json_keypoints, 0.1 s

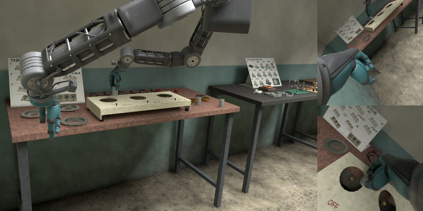R 561 -248 147, -1 -1 -100, 75 -67 0, 24, tips 15 27 124, 24 66 125, 7 67 125, -10 43 56. L 464 537 178, -1 0 -100, -42 91 0, 27, tips 15 -26 125, 24 -68 125, 6 -68 125, -10 -40 66. Base. Camera 30 1212 490, 17 -95 -27, -98 -20 6
{"right": {"points": [561.6, -246.5, 267.0, 544.2, -232.9, 147.0, 577.1, -262.3, 147.0], "thumb": [15.5, 27.3, 124.0], "index": [23.7, 65.7, 125.3], "middle": [6.6, 67.3, 125.1], "ring": [-9.9, 42.7, 55.8]}, "left": {"points": [464.5, 537.5, 297.5, 453.8, 558.7, 177.6, 473.7, 515.9, 177.5], "thumb": [14.8, -25.6, 124.6], "index": [23.5, -67.7, 125.2], "middle": [6.2, -67.7, 125.0], "ring": [-9.9, -40.3, 66.1]}, "base": [0.0, 0.0, 0.000]}

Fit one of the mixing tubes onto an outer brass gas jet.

{"right": {"points": [589.6, -228.2, 262.9, 577.7, -221.0, 142.8, 602.2, -237.4, 143.0], "thumb": [16.4, 43.1, 119.3], "index": [22.5, 58.6, 123.3], "middle": [6.3, 58.6, 122.2], "ring": [-9.9, 42.3, 56.2]}, "left": {"points": [464.6, 537.4, 297.6, 454.0, 558.4, 177.6, 473.9, 515.7, 177.6], "thumb": [14.7, -25.7, 124.6], "middle": [6.2, -67.8, 125.0], "ring": [-9.9, -40.1, 65.8]}}
